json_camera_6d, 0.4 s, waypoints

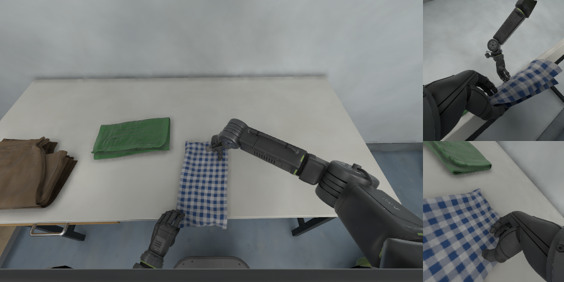R 23 51 745, -2 75 67, -31 -64 71, 36, tips 12 15 104, 18 63 105, 3 64 105, -11 64 102, -24 66 92. L -102 259 619, 33 -19 92, -21 94 27, 30, tips 13 -19 104, 18 -61 105, 3 -62 105, -11 -60 102, -23 -62 92. Base. Head 0 54. Camera 1454, 0 -58 -81
{"right": {"position": [0.023, 0.051, 0.745], "rotation": [-0.951, 0.192, -0.241, -0.308, -0.638, 0.705], "gripper": 0.036, "thumb": [0.012, 0.015, 0.104], "index": [0.018, 0.063, 0.105], "middle": [0.003, 0.064, 0.105], "ring": [-0.011, 0.064, 0.102], "little": [-0.024, 0.066, 0.092]}, "left": {"position": [-0.102, 0.259, 0.619], "rotation": [0.921, 0.278, -0.273, -0.205, 0.942, 0.267], "gripper": 0.030, "thumb": [0.013, -0.019, 0.104], "index": [0.018, -0.061, 0.105], "middle": [0.003, -0.062, 0.105], "ring": [-0.011, -0.060, 0.102], "little": [-0.023, -0.062, 0.092]}, "base": [0.000, 0.000, 0.000], "head": [0.000, 0.948]}

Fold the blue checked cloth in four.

{"right": {"position": [0.023, 0.051, 0.745], "rotation": [-0.951, 0.192, -0.241, -0.308, -0.637, 0.707], "gripper": 0.037, "thumb": [0.012, 0.016, 0.104], "index": [0.018, 0.063, 0.105], "middle": [0.003, 0.065, 0.106], "ring": [-0.011, 0.064, 0.102], "little": [-0.024, 0.066, 0.092]}, "left": {"position": [-0.103, 0.258, 0.614], "rotation": [0.921, 0.278, -0.272, -0.205, 0.941, 0.268], "gripper": 0.000, "thumb": [0.014, -0.041, 0.098], "index": [0.017, -0.049, 0.102], "middle": [0.003, -0.054, 0.103], "ring": [-0.011, -0.054, 0.102], "little": [-0.023, -0.056, 0.092]}, "base": [0.000, 0.000, 0.000], "head": [0.000, 0.947]}
